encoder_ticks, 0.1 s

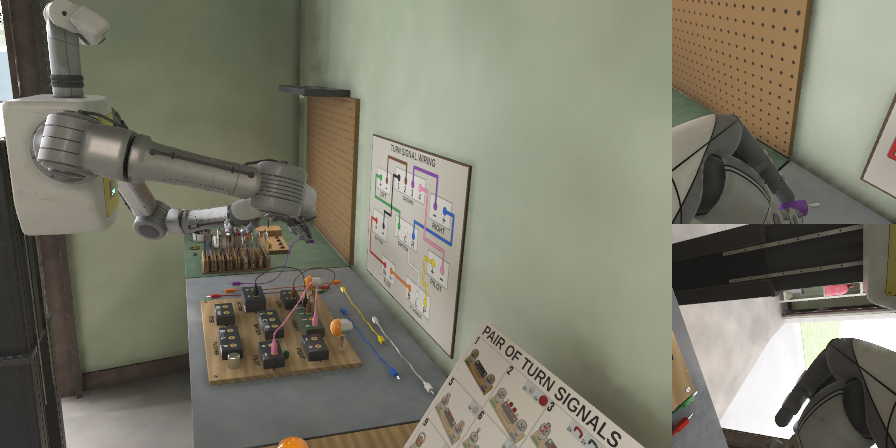R joints 76 24 -89 82 -39 64 25, 433 158 238, -10 70 -71, -99 -14 0, 4, tips 16 35 133, 17 64 134, 7 47 79, -11 43 70. L joints 13 33 -22 107 -1 -68 103, 677 336 155, 51 -36 -78, -58 -81 -1, 0, tips 17 -40 134, 17 -62 135, 7 -49 68, -11 -46 60. Torso joints 886. Base. Camera 280 -1316 680, 28 92 -27, 96 -28 3
2911,2323,1038,2976,1606,2775,2331,4,16,35,133,17,64,134,7,47,79,-11,43,70,2198,2428,1801,3262,2034,1278,3216,0,17,-40,134,17,-62,135,7,-49,68,-11,-46,60,886,0,0,2048

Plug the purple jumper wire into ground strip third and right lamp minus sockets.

2917,2311,1040,2963,1610,2782,2331,14,15,30,134,16,71,135,7,47,81,-11,43,72,2161,2507,1813,3354,2151,1308,3132,0,18,-59,127,20,-44,127,7,-48,68,-11,-46,61,886,0,0,2048
